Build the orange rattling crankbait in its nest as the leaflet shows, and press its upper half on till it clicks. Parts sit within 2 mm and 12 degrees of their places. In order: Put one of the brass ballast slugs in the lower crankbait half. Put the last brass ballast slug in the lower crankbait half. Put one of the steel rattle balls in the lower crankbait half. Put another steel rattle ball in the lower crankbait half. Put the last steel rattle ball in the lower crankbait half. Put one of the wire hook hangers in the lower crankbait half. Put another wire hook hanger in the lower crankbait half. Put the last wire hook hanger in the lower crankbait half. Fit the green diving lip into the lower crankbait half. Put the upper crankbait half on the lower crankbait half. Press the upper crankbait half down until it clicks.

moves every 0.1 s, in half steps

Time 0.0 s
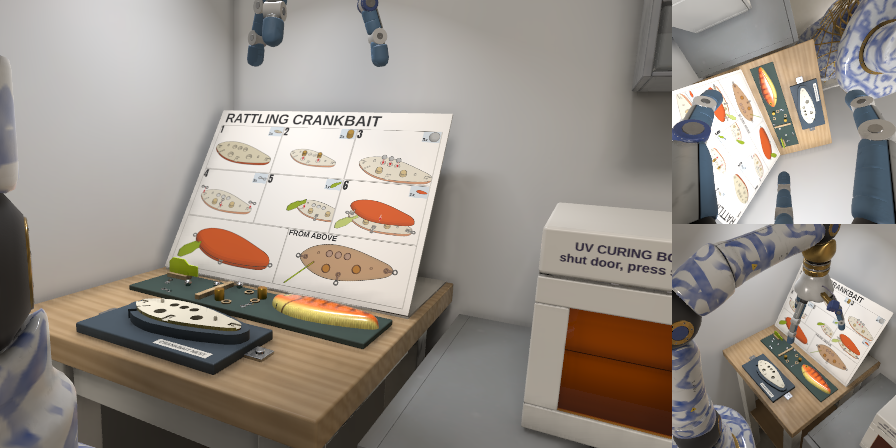C510 R492476381500600501403500474142t500418647i571541647m429541647e456432310

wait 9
R499502502
R497514507t500506500i495497500m505497500
R491528516500502500500t500512500i490494500m510494500
R489536519t500511500i490494500m510494500
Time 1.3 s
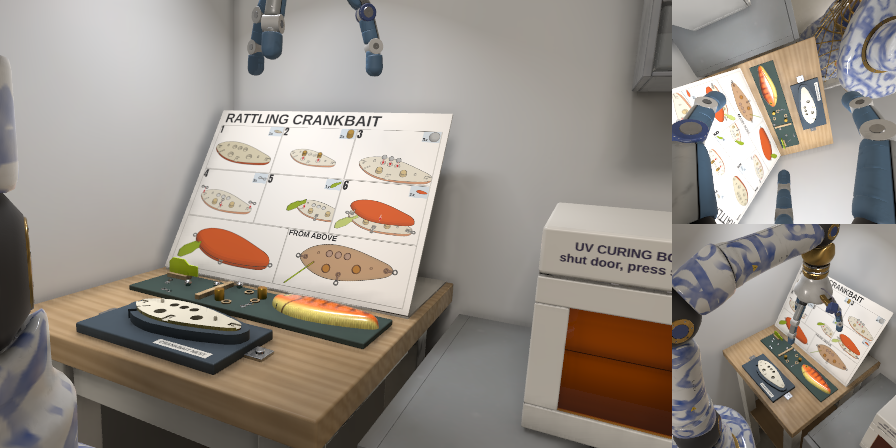C510 R491480383500600500403500474135t500424647i565538647m435538647e456432311

R488538521500502500500t500509499i491495499m509495499
R490540522500504500500t500506500i491495500m509495500
R490540522500504500500t500505500i490495500m510495500
R488538521500504500500t500506500i490494500m510494500
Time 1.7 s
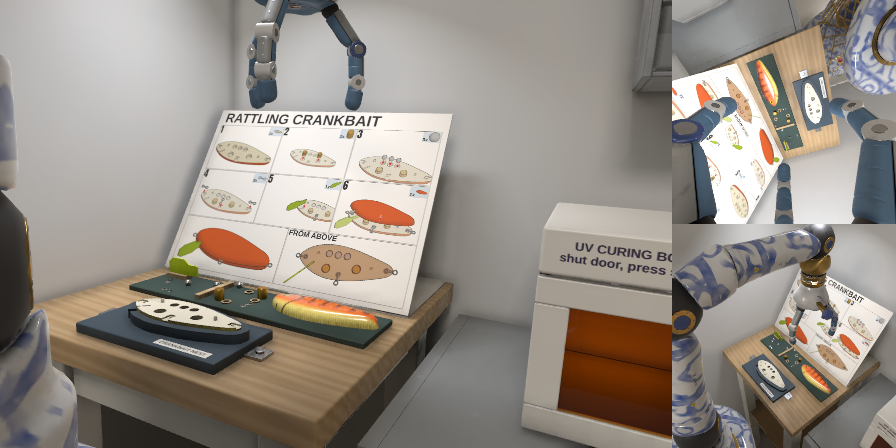C510 R488489388500600500403500476110t500434647i554531647m446531647e453432315

R488538521t500507500i490494500m510494500
R490540522503504499500t500508500i490494500m510494500
R490540522502506501500t500508500i490494499m510494499
R488538521500504500500t500508500i490494495m510494495
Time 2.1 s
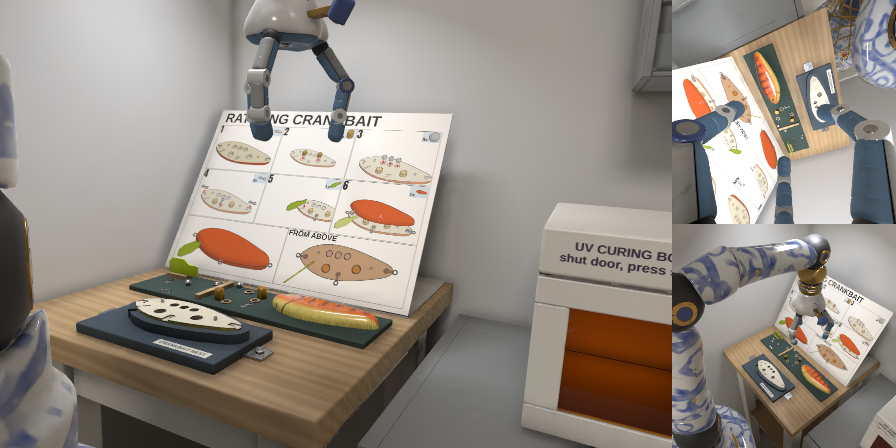C510 R486498393500600500402500480085t500444647i542524647m458524647e450433320

R487538523500504500500t500508500i490494491m510494491
R488540521500504500500t500509500i489494487m511494487
R488540521500504500500t500510496i490494490m510494490
R488538521501504498500t500512492i490494495m510494495
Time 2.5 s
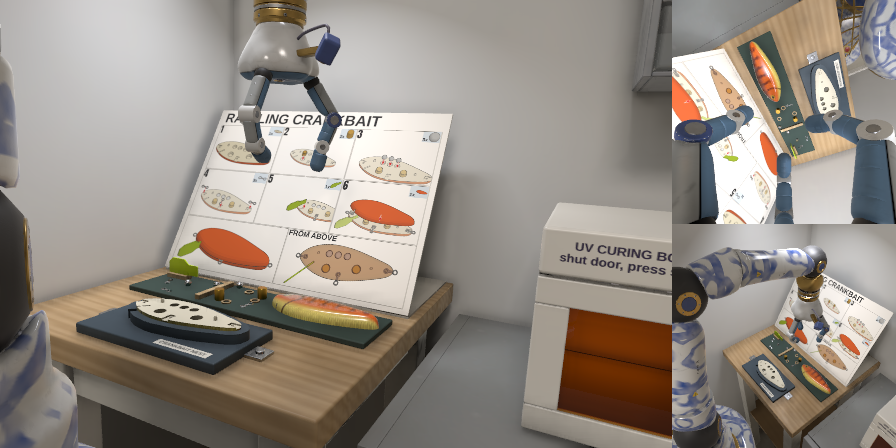C510 R483507398500600499402500483057t500455646i528516634m472516634e447434326

R490538522503504499500t500512488i491495498m509495498
R490540522502504501500t500512490i490494500m510494500
R487540523500504500500t500510494i495497500m505497500
R488538521t500508497i496498500m504498500e479514532
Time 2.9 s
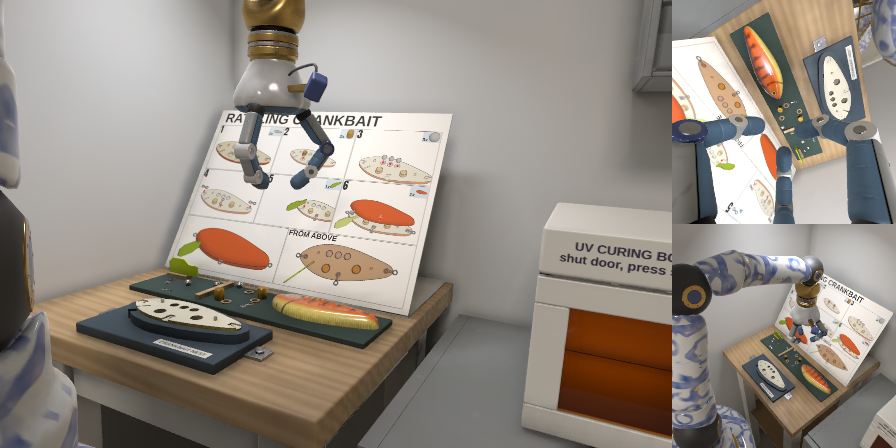C510 R481515403500600500401500486031t500470634i518510633m482510633e444437332

R491538520500502500500t500506499
R489540519500502500500t500505500i498499500
R490542517502502501500t500504500
R492544514502502501500t500502500
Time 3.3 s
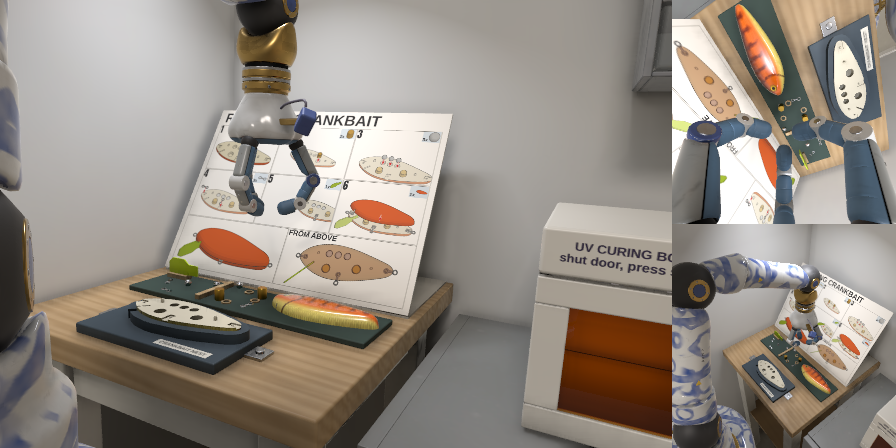C510 R478525407500600500401500487023t500477633i516509633m484509633e441440339

R494544513t500503499i496498498m504498498
R495544511t500503500i500500499m501500500
R497544507t500502499i499499499m502499499
R498540504t500504498i496497497m505497497
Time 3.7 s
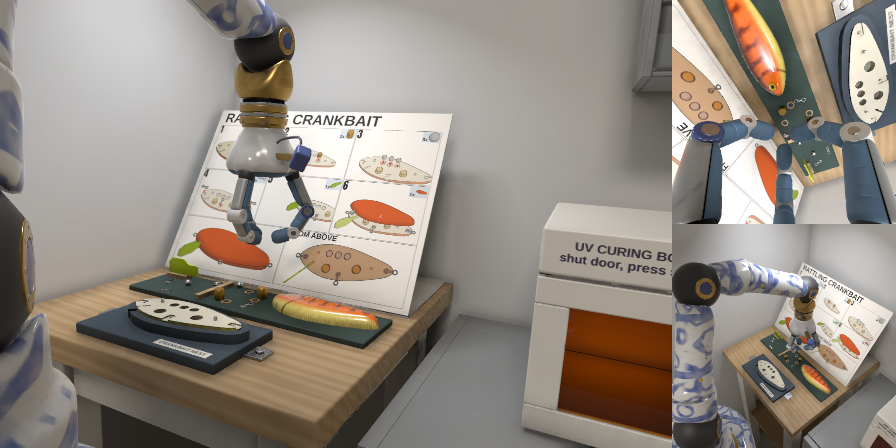C510 R477535410500600500401500488019t500480632i514508632m486509632e440443344

R499532502t500501500i500500501m500499500
R500518500t500501501i502501501m498501501
hold
hold
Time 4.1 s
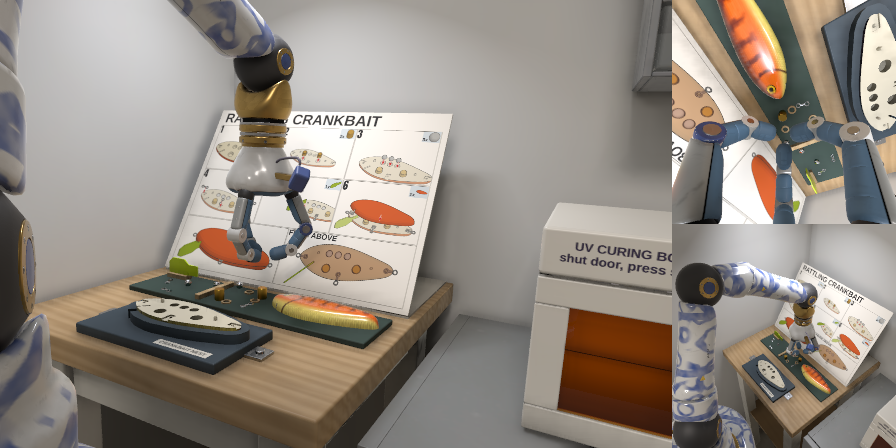C510 R477539410500600500401500488018t500482632i515508632m486508632e439444346

hold
R500500500
hold
R500502500
R500516500
R501532498
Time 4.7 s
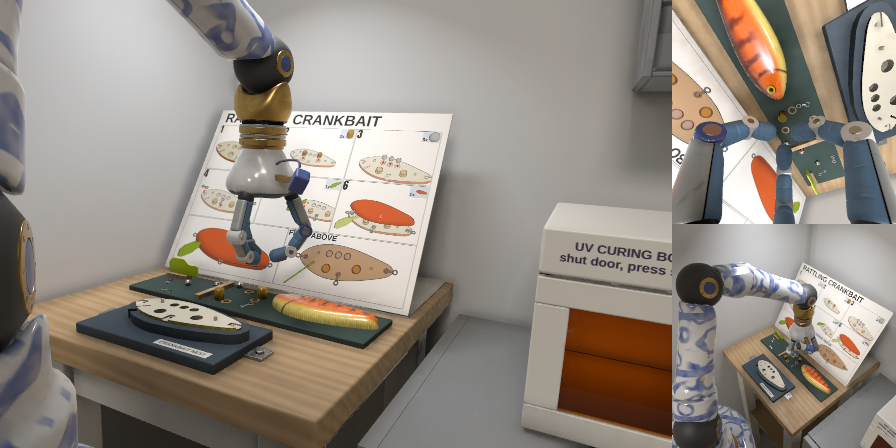C510 R477541410500600500401500488019t500482633i515509632m485509632e439444347

R503544499e492516523
R503546499
R500536500
R501522498
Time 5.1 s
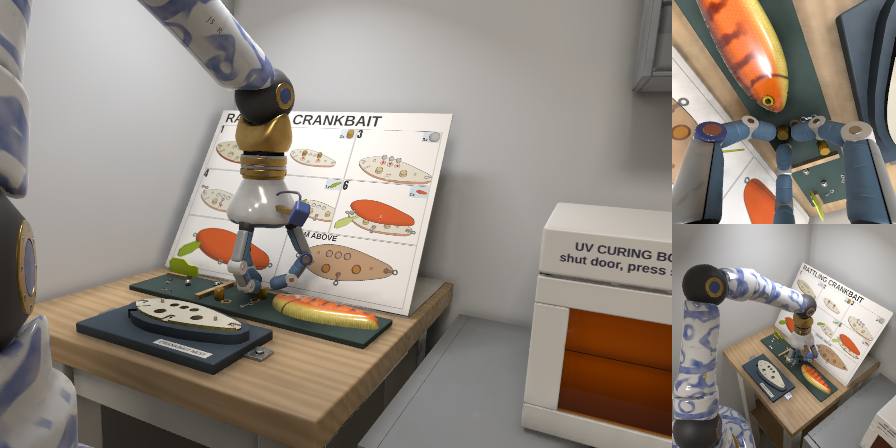C510 R478550410500600500401500488019t500482633i515509632m485509632e438447351

R500510500
R500502500
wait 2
R500500500t500503500i498499500m502499500
Rt500505500i496498500m504498500
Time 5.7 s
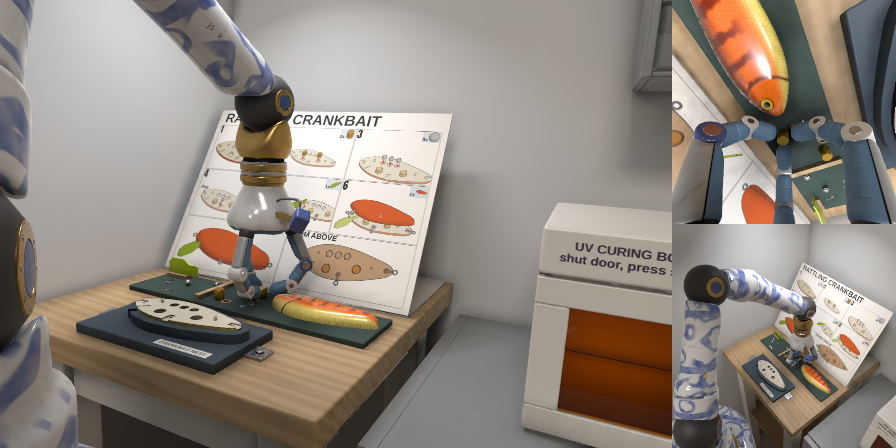C510 R478552410500600500401500488018t500482633i515508632m485509632e438448352

Rt500505500
Rt500505500i496498500m504498500
Rt500504500i496498500m504497500
Rt500500499i499500500m500499500
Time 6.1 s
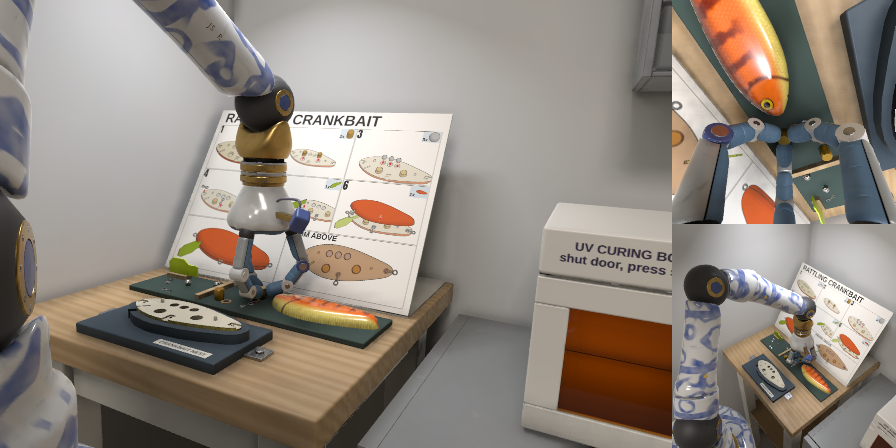C510 R478552410500600500401500488010t500488633i511507633m489507633e438448352

Rt500501498i497498498m503498498
Rt500504496i495497495m505497495
Ri494497495m506496495
Ri495497496
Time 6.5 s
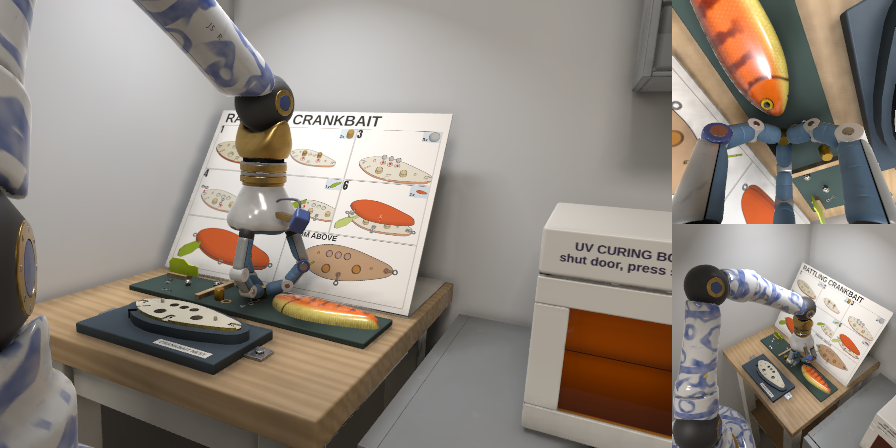C510 R478552410500600500401500488008t500488632i510506631m489506632e438448352

Rt500504498
hold
hold
R498488499
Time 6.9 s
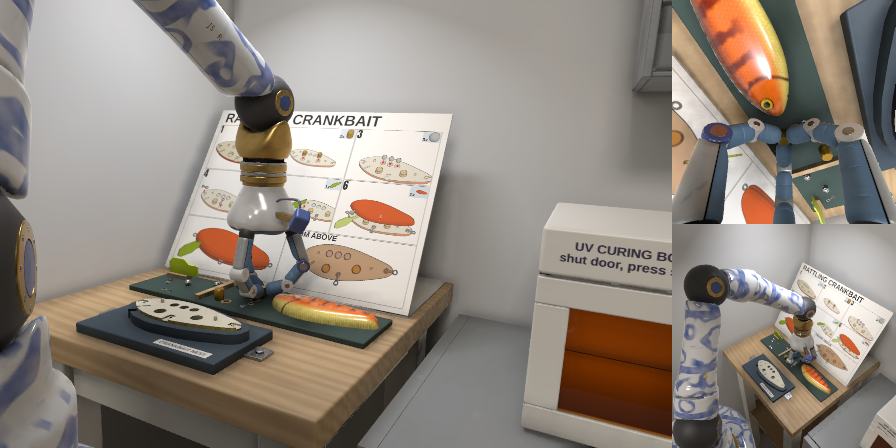C510 R478551410500600500401500488008t500488632i510506631m489506632e438448352

R494474493
R478468475500498500500
R462470454500496500500
R443480432498494499500
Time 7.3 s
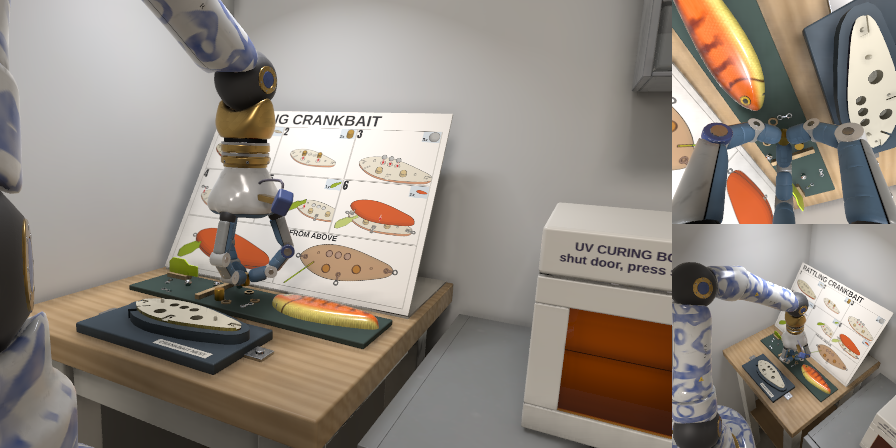C510 R471545402500600501401500486008t500488632i510506631m489506632e438442343

R429492419498492499500
R428500417500492500500e512464411
R435500425e526472419
R451502443497496501500
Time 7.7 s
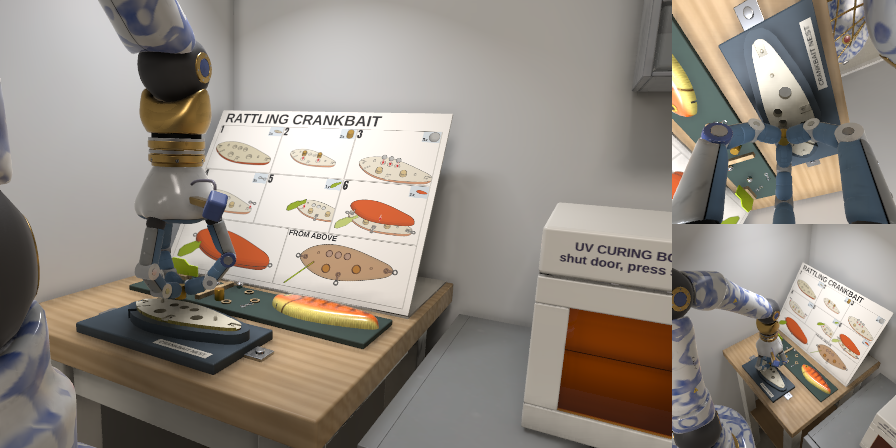C510 R456545386500600501402500481008t500488632i510506631m489506632e441434323

R468502464
R484502482
hold
R498500499
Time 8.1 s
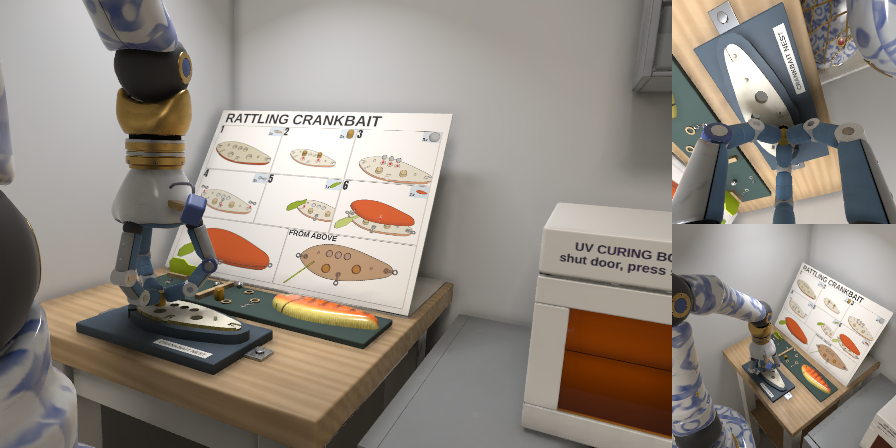C510 R453545382500600500402500480008t500488632i510506631m489506632e445433318

hold
hold
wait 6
R502504501
R502508501
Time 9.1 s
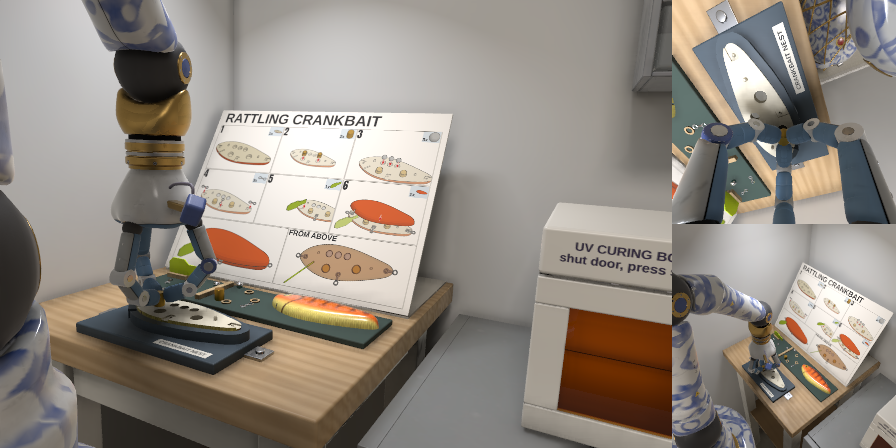C510 R453546382500600500402500480008t500488632i510506631m489506632e444433319

R501508503
R499506502
R498508499
R499508497
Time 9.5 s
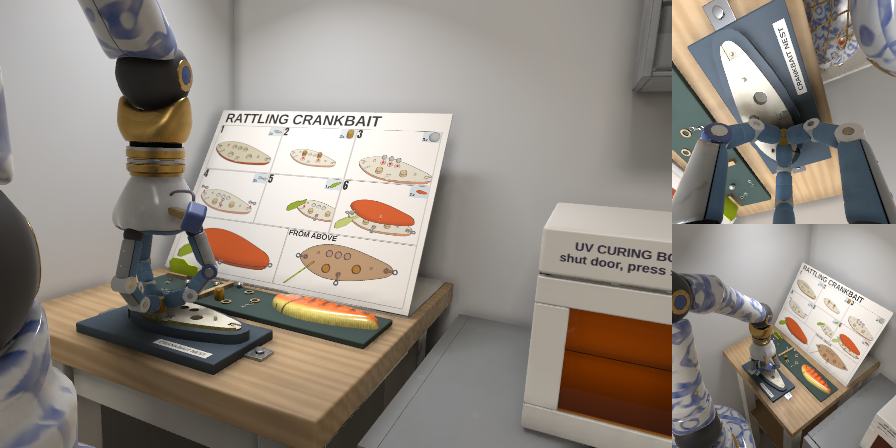C510 R453548382500600500402500480008t500488632i510506631m489506632e443433320

hold
hold
R500500500
hold
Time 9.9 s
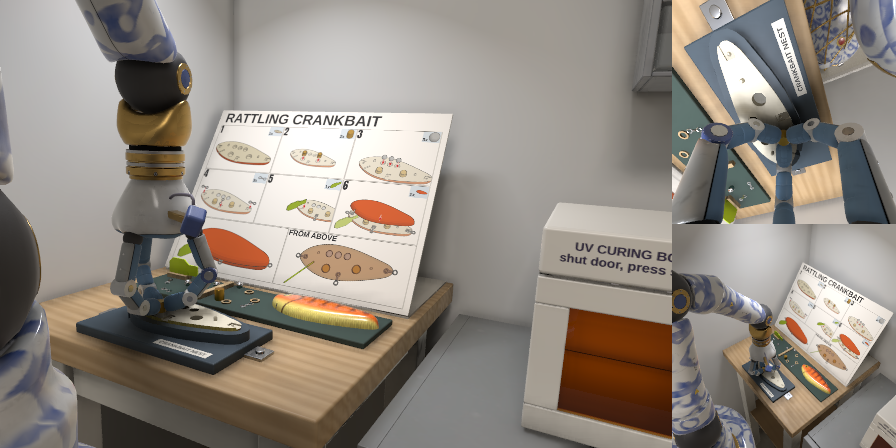C510 R453548382500600500402500480008t500488632i510506631m489506632e442433321

Rt500503499i497498498m504497497
Rt500501499i499499499m502499499
Rt500499500i501500500m499500500
Rt500499500i501501500m499501500
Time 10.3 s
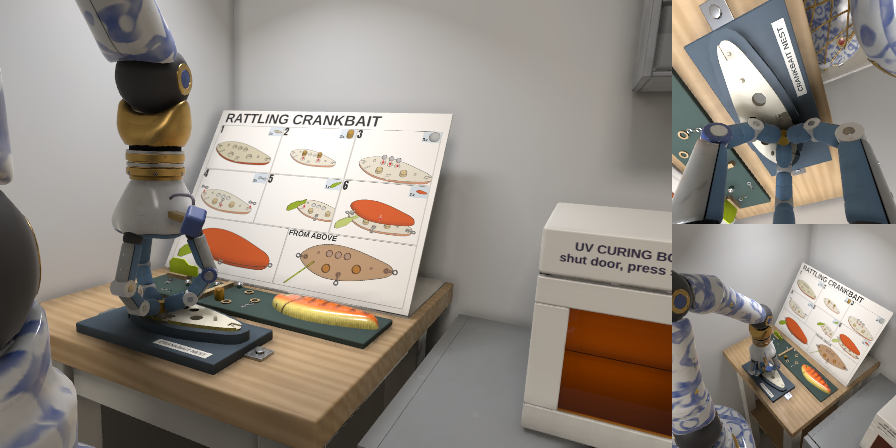C510 R453548382500600500402500480010t500487632i511506632m489507632e442433321

Rt500498500i501501500m498501500
Rt500498500i502501500m498501500
Rt500497500i502501500m498501500
Ri502501500
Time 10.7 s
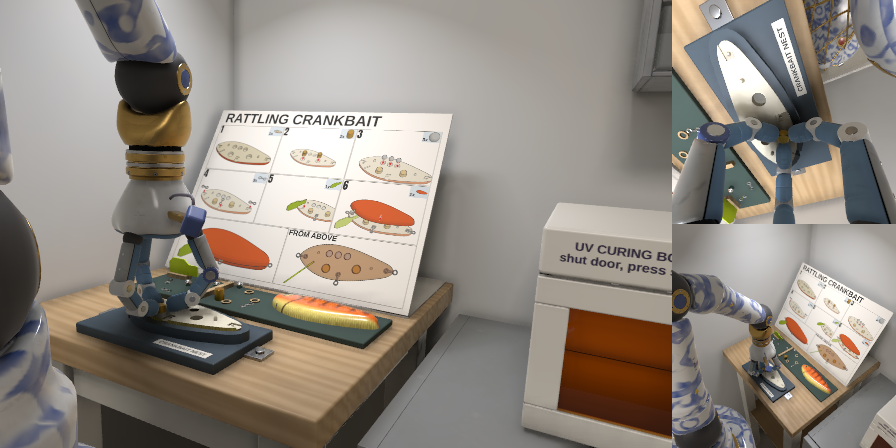C510 R453548382500600500402500480015t500484632i513507632m486508632e442433321

Rt500498500i502501500m498501500
hold
R500498500
R503486503
R506474511500504500500i501501500
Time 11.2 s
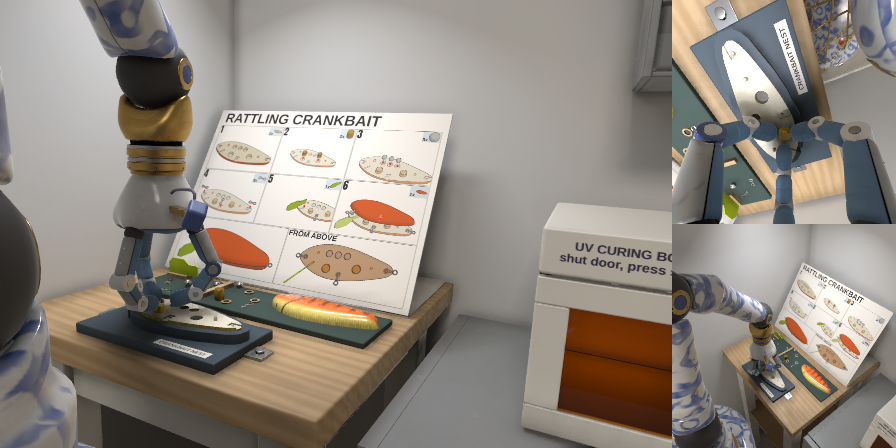C510 R453546383500600500402500481018t500482632i515508632m485509632e443433320

R514476533500524500500
R523484556500546500500
R529494568500564500500
R530500569501572498500e445534572
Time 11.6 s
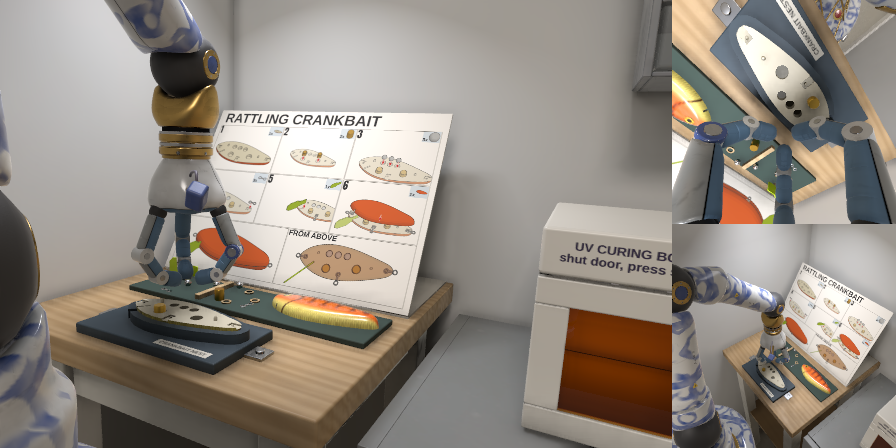C510 R459543395500600500402500519019t500482632i516509632m485509632e437436328

R530504569501566498500
R528510565500554500500
R520520544502532501500
R509524519503510499500
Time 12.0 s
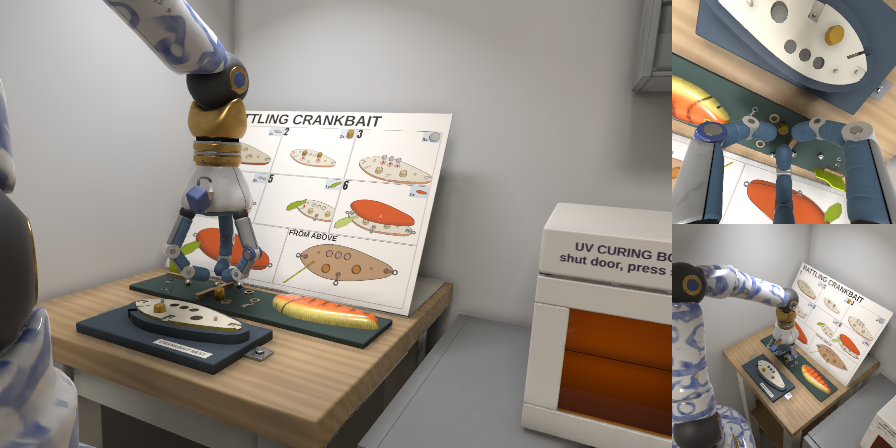C510 R464546406500600499414500550019t500482632i516509632m485509632e430444344

R502516505
hold
hold
hold
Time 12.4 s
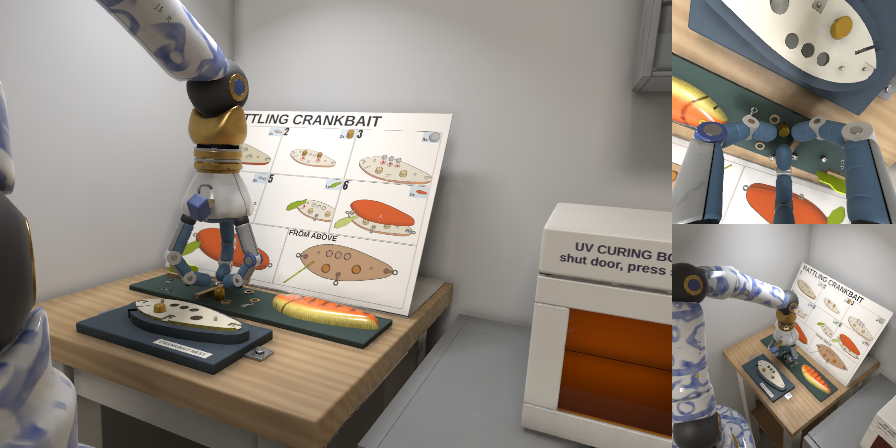C510 R464548407500600500414500550019t500482632i516509632m485509632e429445345

R501508498
R502518496
R501518498
R498512499
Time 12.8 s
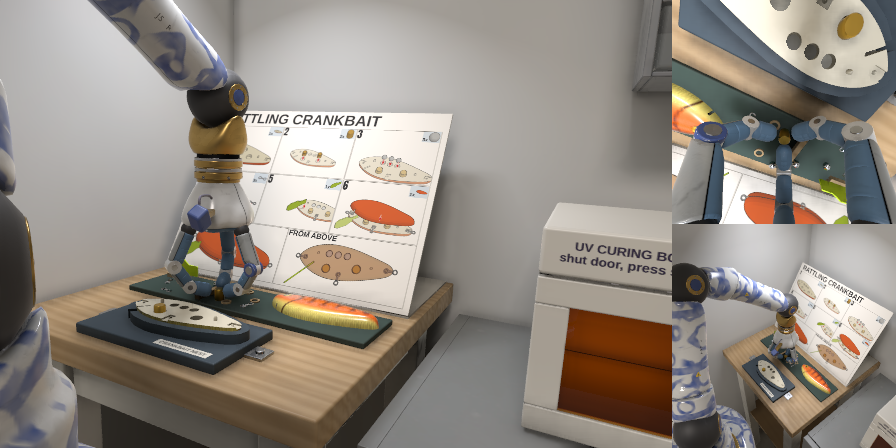C510 R464551406500600500413500550019t500482632i516509632m485509632e429446346

R500506500
hold
R500500500
hold
Rt500503500i498499500m502499500
Rt500505500i496498500m504498500
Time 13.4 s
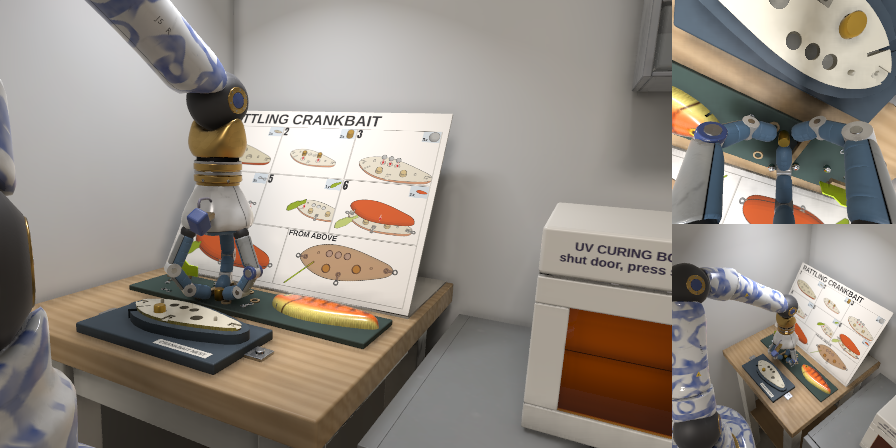C510 R464552406500600500413500550019t500483632i515509632m485509632e429446347

hold
Rt500504500i496498500m504498500
Rt500504500i496498500m504498500
Rt500499500i500500501m500499500
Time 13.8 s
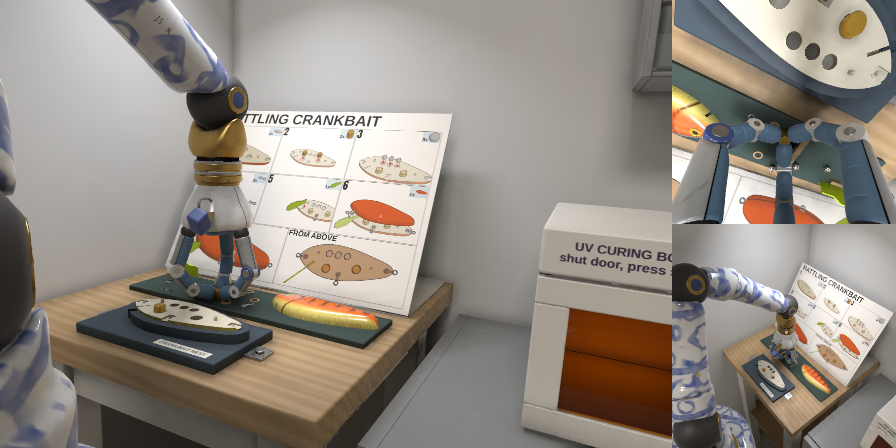C510 R464552406500600500413500550010t500488633i512507633m489507633e429446347

Rt500501499i498499498m502498498
Rt500503497i495497496m505497496
Ri494497495m506497495
Rt500505497i494497496m506497496
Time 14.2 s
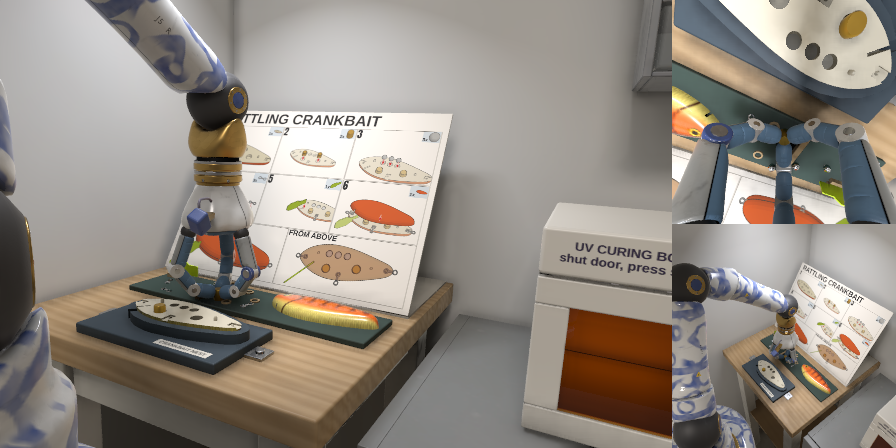C510 R464552406500600500413500550008t500488632i511506631m489506632e429446347

Ri495497497
Rt500504498
hold
R500498500
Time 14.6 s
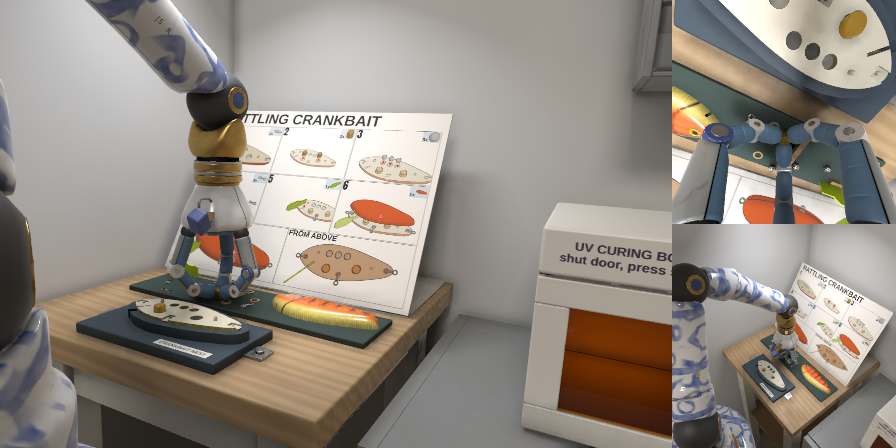C510 R464552406500600500413500550008t500488632i511506631m489506632e429446347

R501490498
R500480496500502500500
R500470480500508500500
R500468461500518500500e500476456
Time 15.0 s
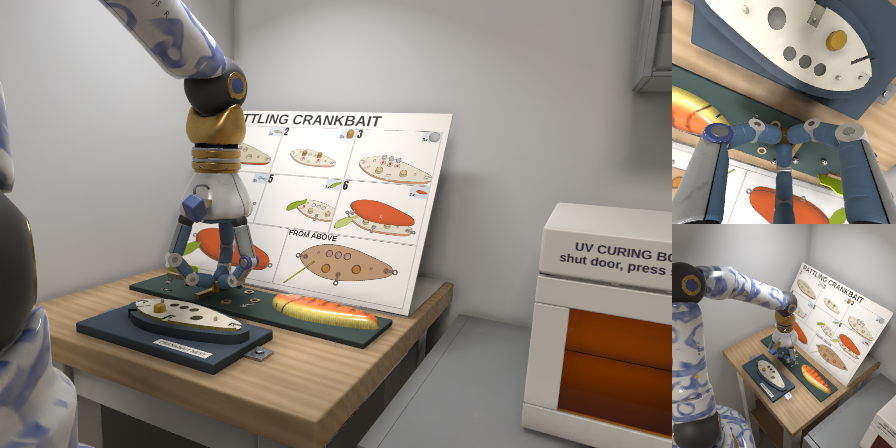C510 R464547403500600500416500554007t500489632i510506631m490506632e430444343

R502478433500532500500e502472442
R504490414498544499500
R505498412498542499500
R502500422500534500500
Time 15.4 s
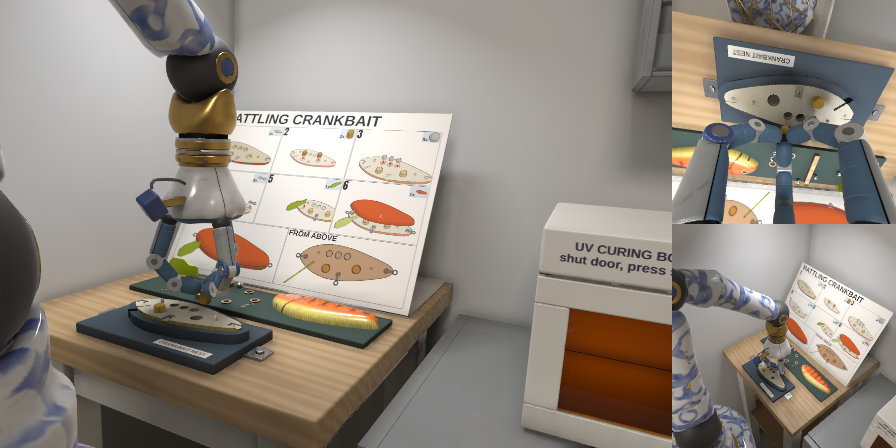C510 R464545385500600501435500576007t500489632i510506631m490506632e433437328

R500502441498520499500
R500504461497508501500e517490468
R499502482
R501500494t500502499i497498499m503498499
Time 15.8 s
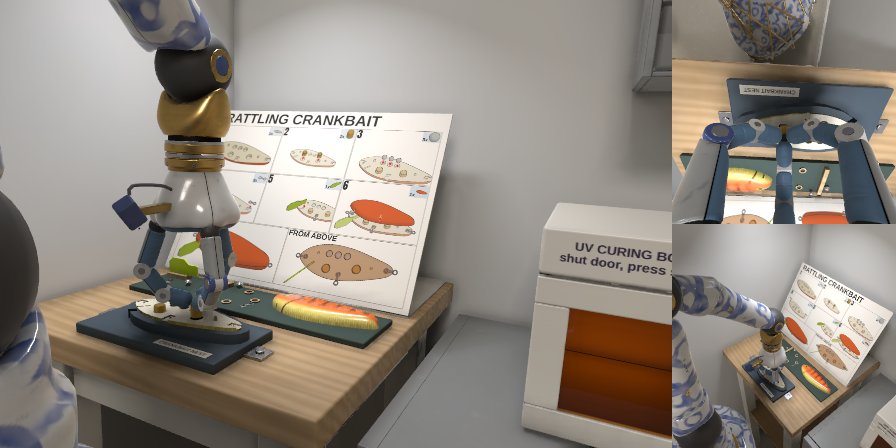C510 R464545378499600500440499580007t500489632i510506631m490506632e438434319

hold
Rm503498498
R500498500t500502498
hold
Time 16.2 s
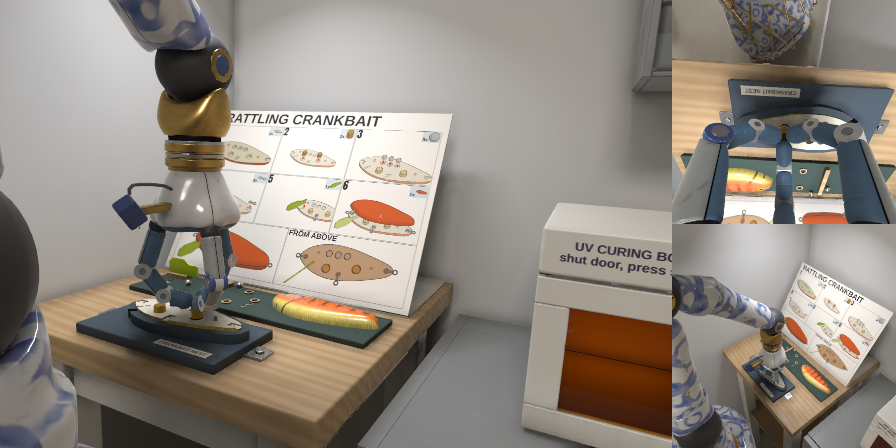C510 R464545378499600500440500580007t500488632i510505632m490506632e438434319

hold
Rt500503498i497499497
Rm503497497
Ri497498497
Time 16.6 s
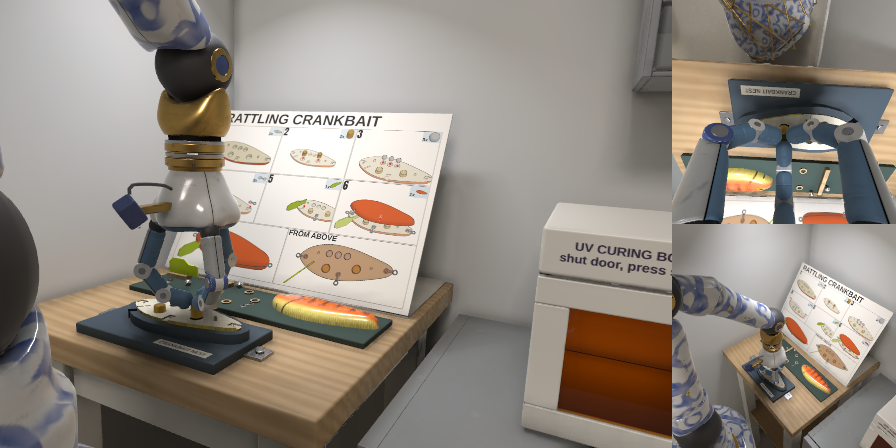C510 R464545378499600500440500580007t500489632i510506632m489506632e438434319

Rm504497497
hold
R500500500
R498504499i496498497
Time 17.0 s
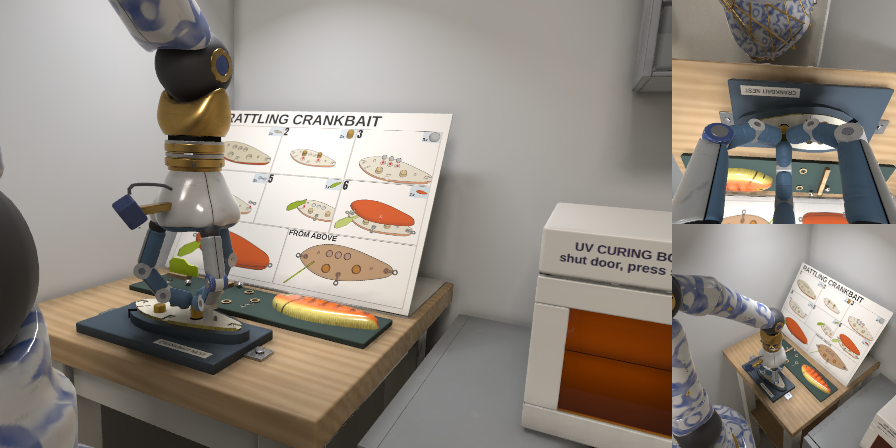C510 R464546378499600500440500580007t500488632i510506632m489506632e438434319

R496508498
R498508499
R500508500
R500508500m505497497
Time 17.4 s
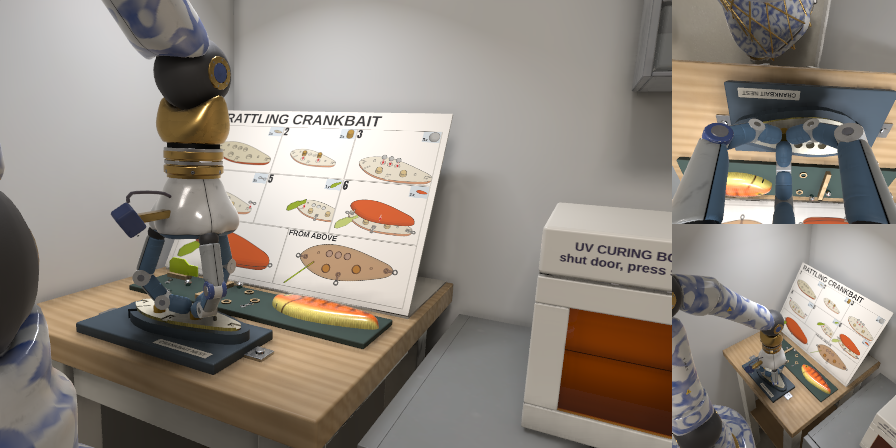C510 R464547378500600500440500580007t500488632i510506631m489506632e437434320

R499508497t500504498i496497497
hold
hold
R498502499
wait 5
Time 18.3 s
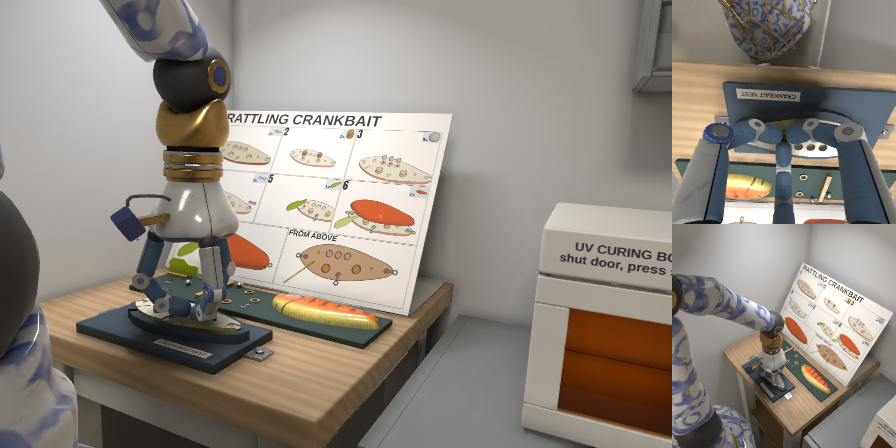C510 R464548378500600500440500580007t500489632i510506631m489506632e436434321

hold
hold
hold
hold
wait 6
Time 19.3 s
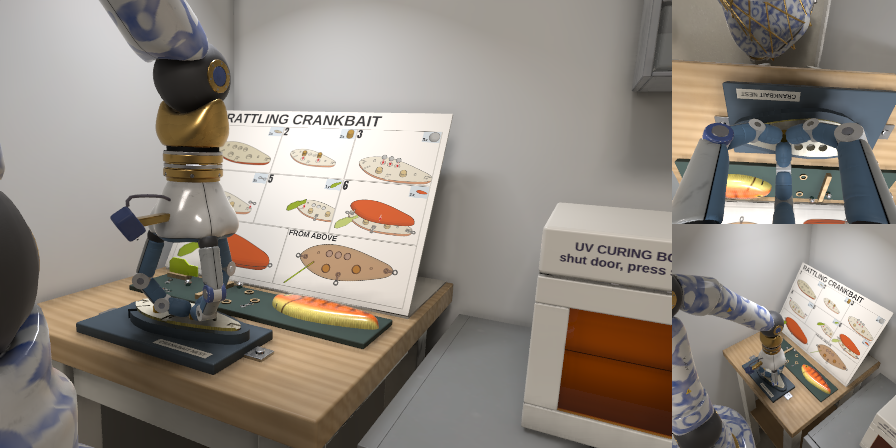C510 R464548378500600500440500580007t500489632i510506631m489506632e436434321

hold
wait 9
Ri496498498m506497496
hold
hold
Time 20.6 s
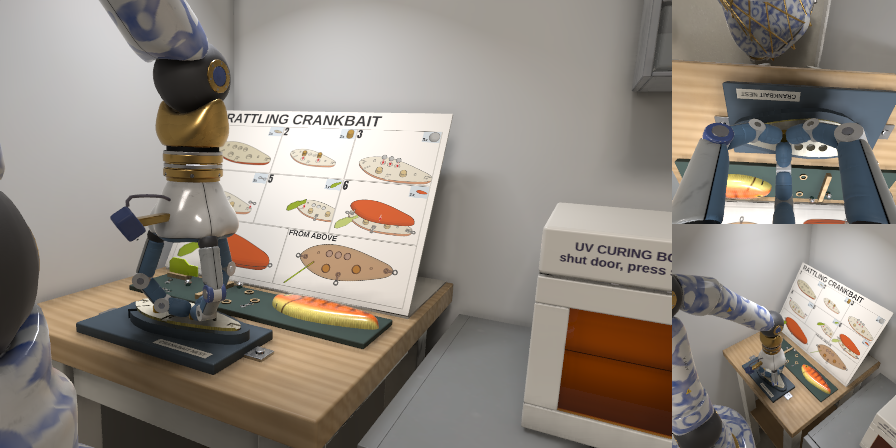C510 R464548378500600500440500580007t500489632i510506631m489506632e436434321

Rt500502499i498499499m503498498
Rt500499500i500499500m501500500
Ri501500500m499500500
Rt500498500i502501500m498501500
Rt500497500i503502500m498502500
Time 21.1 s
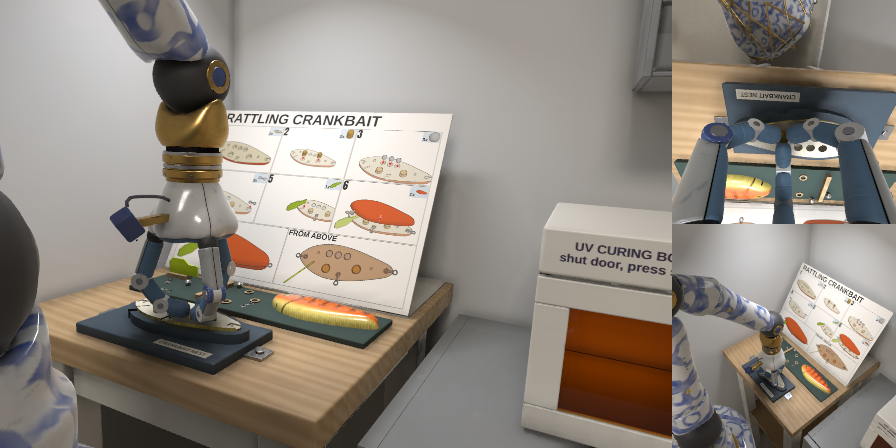C510 R464548378499600500440500580010t500487632i511506631m488506632e436435321

hold
Ri501501500m498501501
hold
R498492504t500499500m500500501
R498478510t500499501i501501501
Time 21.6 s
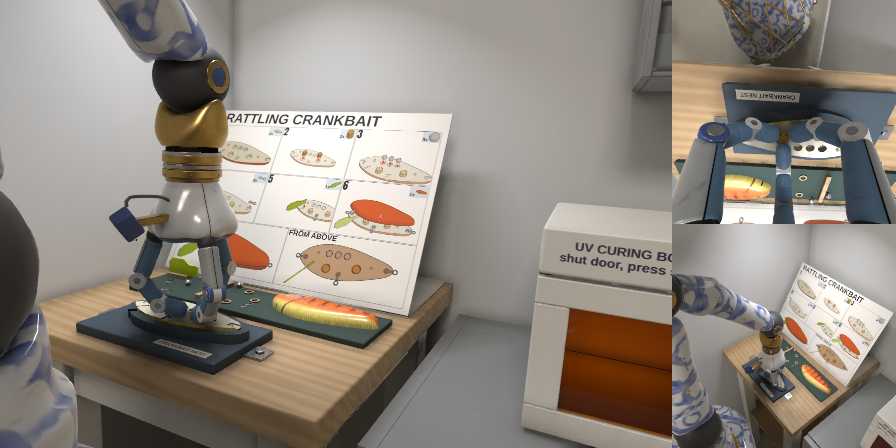C510 R464548378500600500440500580014t500485632i513507631m486508632e436434321

R491476529501512498500
R482486555501536498500
R474498572500558500500
R472502575500574500500e423546573
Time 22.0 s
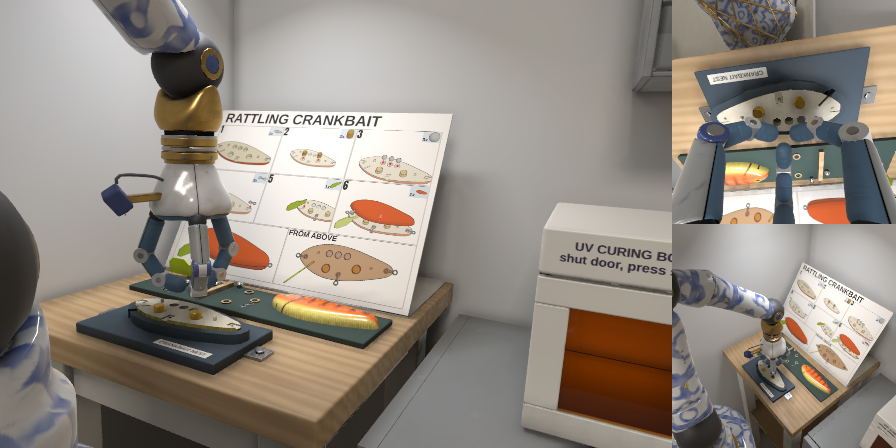C510 R461544387501600500456500590015t500484633i514508632m486508633e427439328

R472500582502570501500e432552572
R469500593502548501500e453554571
R467502597502526501500e469554567
R467504593e483548562
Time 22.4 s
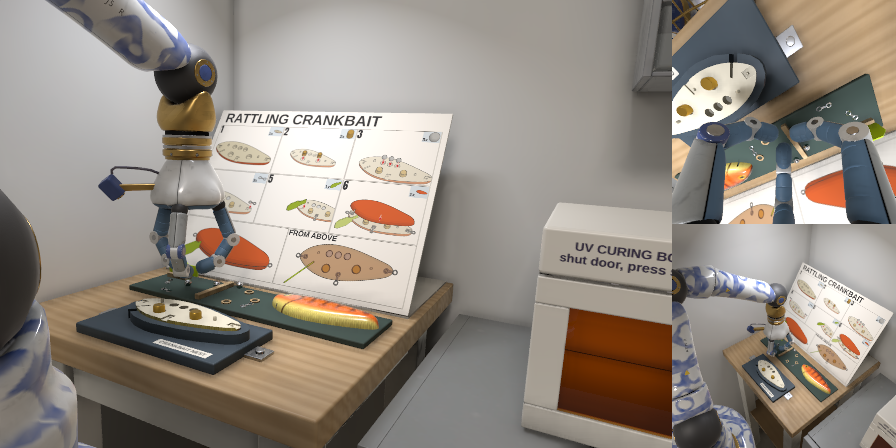C510 R454544409501600499500501600015t500484633i514508632m486508633e415451344

R473508574e493538550
R485518544501500503500e496526533
R494520519
R499510506
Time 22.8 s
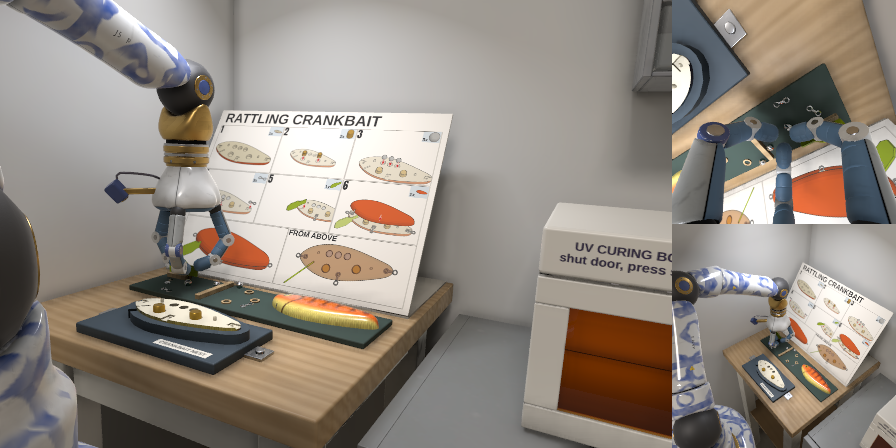C510 R450548420500600499501501600015t500484633i514508632m486508633e414457353

hold
hold
hold
R497512503501506498500
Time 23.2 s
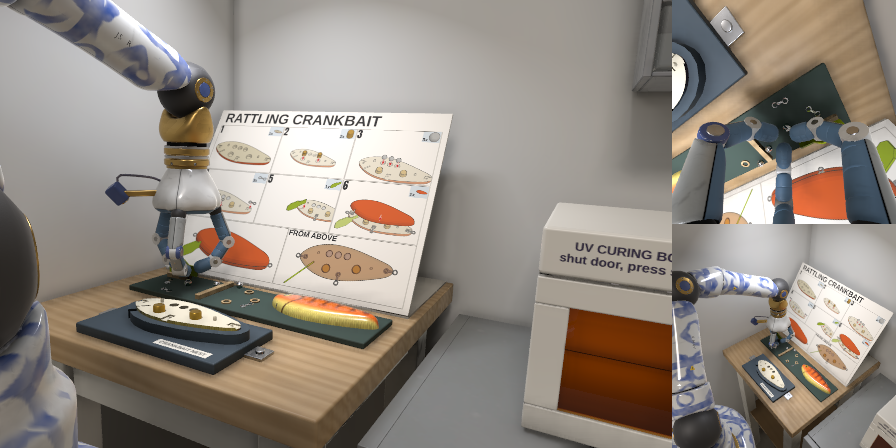C510 R450548420500600500501500600015t500484633i514508632m486508633e414457353

R494526504501512498500
R497526503500510500500
R500518500
R501510498
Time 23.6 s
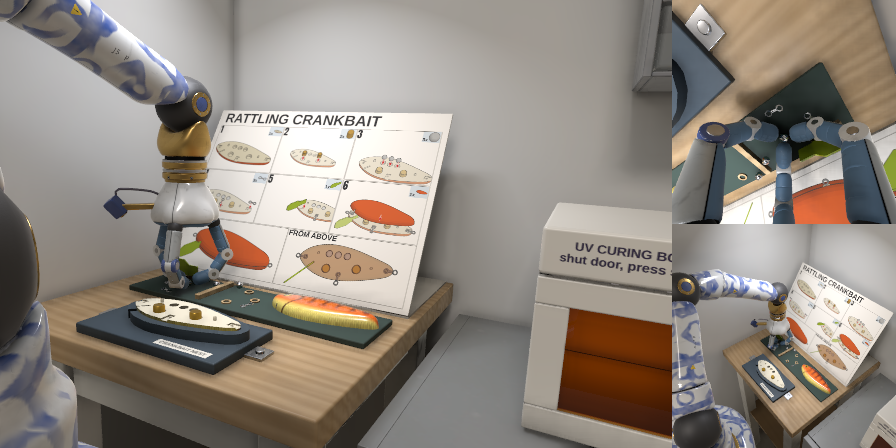C510 R449553420500600500507500600015t500484633i514508632m486508633e413460354

hold
hold
Rt500503500i498499500m502499500
Rt500505500i496498500m504498500
hold
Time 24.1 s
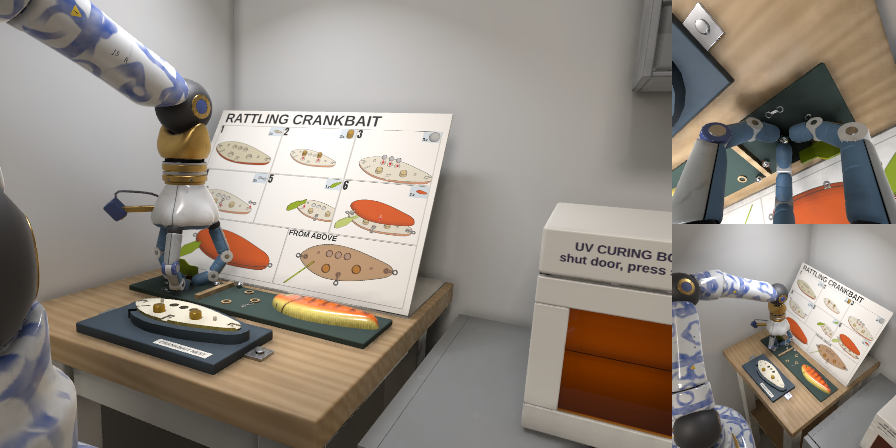C510 R449553420500600500507500600011t500487633i512507632m488507633e413460354

Rt500505500i496498500m504497500
Rt500505500i496498500m504497500
Rt500500499i499499499m502499499
Rt500501498i497498497m504498497
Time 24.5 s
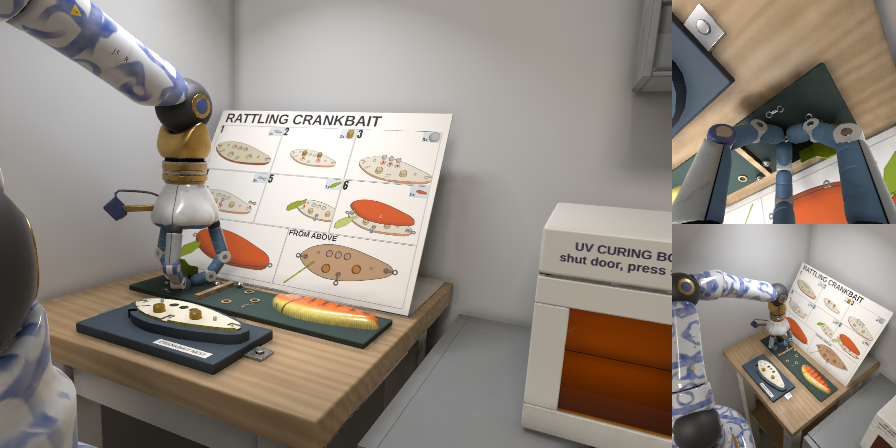C510 R449553420500600500507500600006t500490633i510506633m490506633e413460354

hold
Rm503498497
hold
hold
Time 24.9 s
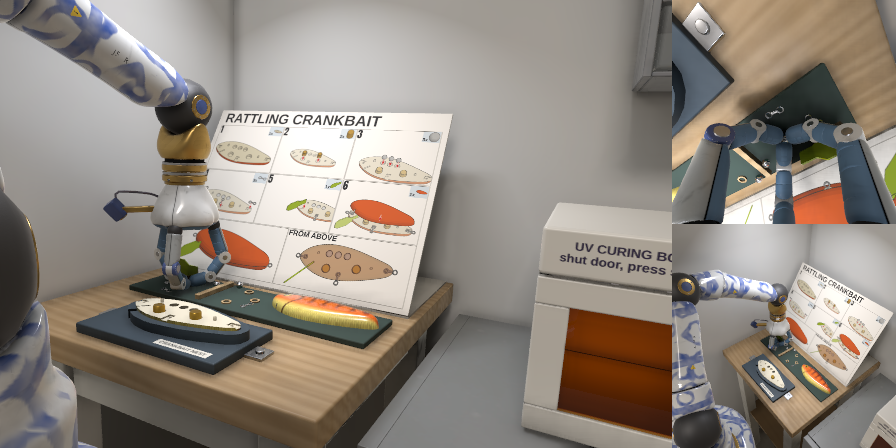C510 R449553420500600500507500600005t500490632i510506632m490505632e413460354

R499486502
R501470498500496500500m503499499
R505456474500474500500
R511450448500450500500e521448444
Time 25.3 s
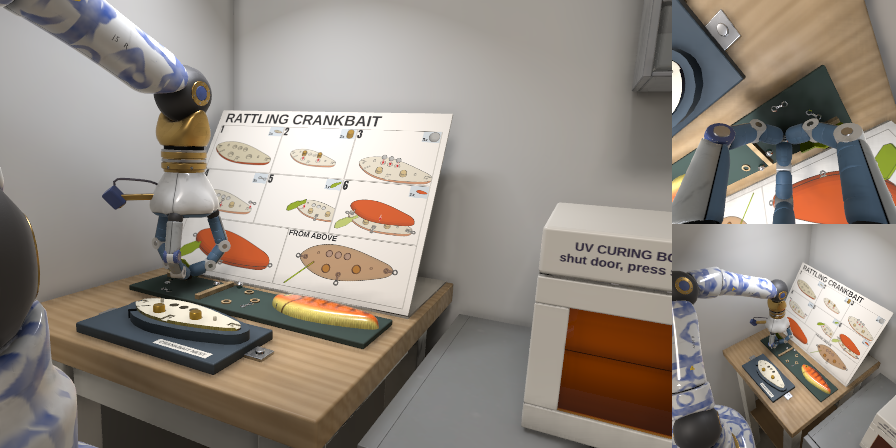C510 R449548418500600500499500600006t500490632i510506632m490506632e414456351

R515466423500428500500e532438429
R517488404500414500500e549432421
R521498395498414499500e562434416
R519504399498422499500e569444419
